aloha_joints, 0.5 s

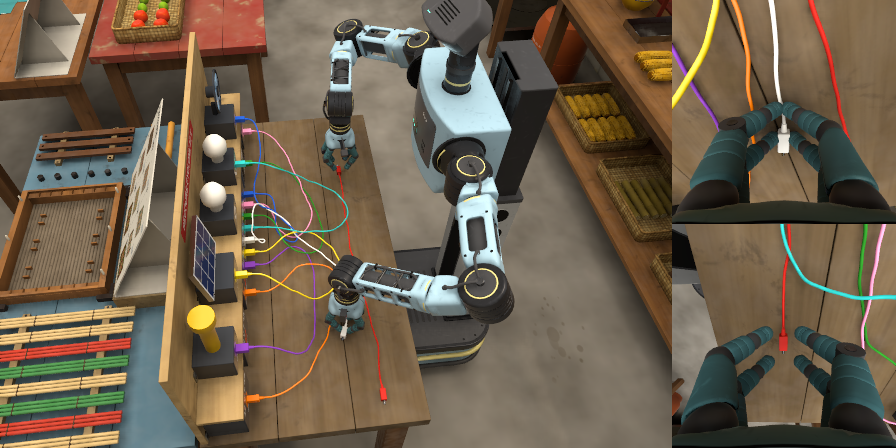R joints 66 53 -83 137 71 -92 79, 311 -141 70, 0 0 -100, 100 6 0, 21, tips 19 -19 131, 19 19 131, -19 19 131, -19 -19 131. L joints 87 89 -112 122 76 -69 18, 349 367 16, 0 0 -100, -95 31 0, 0, tips 19 4 132, 19 -9 133, -19 -12 131, -19 12 131. Torso joints 656. Base. Camera 437 996 1229, -6 -61 -79, -99 10 0
[1.524, 1.548, -1.956, 2.125, 1.334, -1.204, 0.311, 0.00, 0.019, 0.004, 0.132, 0.019, -0.009, 0.133, -0.019, -0.012, 0.131, -0.019, 0.012, 0.131, 1.145, 0.929, -1.447, 2.388, 1.233, -1.604, 1.381, 0.19, 0.019, -0.019, 0.131, 0.019, 0.019, 0.131, -0.019, 0.019, 0.131, -0.019, -0.019, 0.131, 0.656, 0.000, 0.000, 0.000]

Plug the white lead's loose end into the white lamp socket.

[1.559, 1.556, -1.911, 2.166, 1.369, -1.279, 0.242, 0.00, 0.019, -0.032, 0.102, 0.019, 0.040, 0.083, -0.019, 0.035, 0.089, -0.019, -0.035, 0.088, 1.146, 0.930, -1.447, 2.390, 1.233, -1.604, 1.381, 0.20, 0.019, -0.020, 0.131, 0.019, 0.019, 0.131, -0.019, 0.019, 0.131, -0.019, -0.019, 0.131, 0.656, 0.000, 0.000, 0.000]
